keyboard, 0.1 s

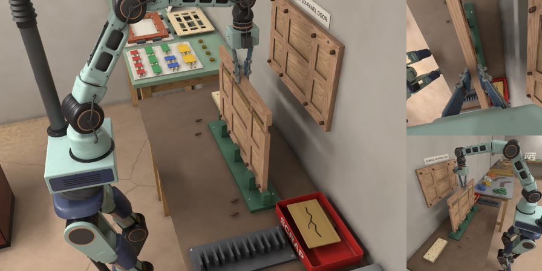R 100 779 1317, 0 100 -2, 96 1 27, 18. Base. Camera 1953, -3 62 79, 100 5 0

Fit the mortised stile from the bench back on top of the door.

> a1 f3 w1 x18
